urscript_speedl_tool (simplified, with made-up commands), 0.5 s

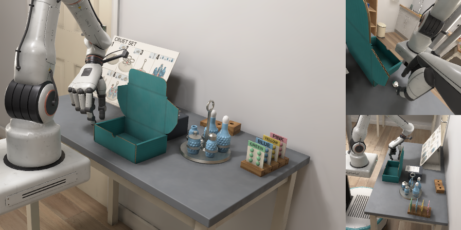R -233 530 1360, 20 98 -6, -33 1 -94, 22, tips 21 36 177, 22 97 178, 9 62 105, -14 57 94, -30 55 85. Base. Camera 1388, 3 35 94, 100 -8 0

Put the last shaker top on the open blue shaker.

speedl(in_tool([0.008, -0.004, 0.027, 0.00, 0.00, 0.00]), a=5)
rq_move(213)
set_thumb([0.000, 0.000, 0.000])
set_index([0.000, 0.000, 0.000])
set_middle([0.000, 0.000, 0.000])
set_ring([0.000, 0.000, 0.000])
set_little([0.000, 0.000, 0.000])
set_base([0.000, 0.000, 0.000])
